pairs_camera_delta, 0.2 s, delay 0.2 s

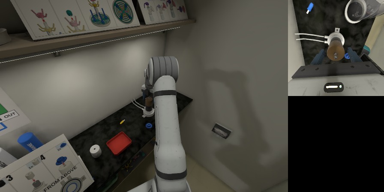R 40 31 910, 0 79 61, 84 33 -43, 76. Base. Camera 726, 0 -79 -61

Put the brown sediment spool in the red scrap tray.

position x=+0 y=+6 z=+5 rotation rx=+0.3 ry=+0.0 rz=+0.0 | base forward=+0 left=+0 turn_left=+0.0
